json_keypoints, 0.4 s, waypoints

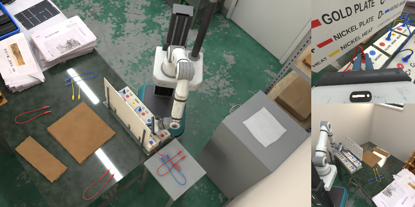R 524 -156 119, 8 -86 -50, -100 -9 0, 11. Base. Camera 1343 -179 1888, -50 4 -87, -9 99 10
{"arm": {"points": [514.8, -52.3, 178.6, 539.9, -154.3, 118.7, 509.0, -157.3, 118.7]}, "base": [0.0, 0.0, 0.000]}

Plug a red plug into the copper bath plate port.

{"arm": {"points": [514.6, -51.9, 165.9, 534.4, -154.8, 106.6, 514.5, -156.8, 106.7]}}
